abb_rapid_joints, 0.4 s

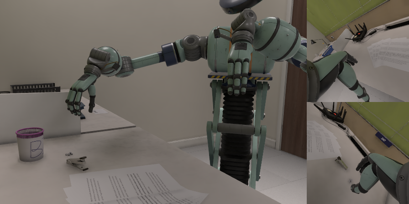R joints 41 68 -29 91 56 -69 28, 586 -525 160, 2 0 -100, 96 -27 2, 47, tips 15 16 124, 21 78 125, 4 79 125, -12 78 122. L joints 81 10 -60 82 42 -98 56, 645 -1 277, 0 0 -100, -100 0 0, 96, tips 15 12 123, 21 -106 124, 4 -106 125, -13 -107 122. Torso joints 344. Camera 1585 36 403, -94 -28 -18, -29 96 1
T_ROB_R: MoveAbsJ [40.9,68.0,-28.9,90.7,55.8,-68.8,28.4], vmax, fine, tool0;
T_ROB_R: g_MoveTo 47.1;
T_ROB_R: Set_thumb [14.8,16.1,124.1];
T_ROB_R: Set_index [21.0,77.7,125.4];
T_ROB_R: Set_middle [4.0,78.7,125.1];
T_ROB_R: Set_ring [-12.5,78.3,121.7];
T_ROB_L: MoveAbsJ [81.4,10.3,-60.4,82.2,42.0,-97.5,56.1], vmax, fine, tool0;
T_ROB_L: g_MoveTo 96.0;
T_ROB_L: Set_thumb [15.0,11.9,123.1];
T_ROB_L: Set_index [21.1,-105.6,124.2];
T_ROB_L: Set_middle [4.0,-106.2,125.3];
T_ROB_L: Set_ring [-12.6,-106.9,121.5];
Set_torso [343.6];

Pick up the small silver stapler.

T_ROB_R: MoveAbsJ [49.3,52.0,-33.7,70.5,42.4,-64.3,27.3], vmax, fine, tool0;
T_ROB_R: g_MoveTo 45.6;
T_ROB_R: Set_thumb [15.0,16.5,124.1];
T_ROB_R: Set_index [21.0,76.7,125.4];
T_ROB_R: Set_middle [4.0,77.7,125.1];
T_ROB_R: Set_ring [-12.5,78.1,121.7];
T_ROB_L: MoveAbsJ [81.5,10.3,-60.4,82.2,42.1,-97.6,56.1], vmax, fine, tool0;
